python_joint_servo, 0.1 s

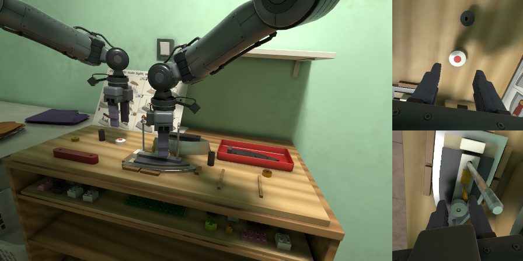R joints 15 8 -57 69 -42 -65 -19, 315 -2 71, 1 0 -100, 92 39 1, 35. L joints 5 10 -11 76 -43 -74 -37, 414 207 105, 0 0 -100, 100 2 0, 52. Torso joints 730. Base. Camera -204 -221 321, 92 22 -31, 25 -97 7
right.servo_j([0.262, 0.132, -0.992, 1.205, -0.728, -1.140, -0.326])
right.gripper.move(0.035)
left.servo_j([0.084, 0.174, -0.194, 1.318, -0.751, -1.297, -0.640])
left.gripper.move(0.052)
torso.move(0.730)
base.move(0.000, 0.000, 0.000)

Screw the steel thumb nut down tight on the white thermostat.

right.servo_j([0.342, 0.150, -1.098, 1.187, -0.838, -1.063, -0.519])
right.gripper.move(0.000)
left.servo_j([0.083, 0.174, -0.193, 1.319, -0.751, -1.298, -0.640])
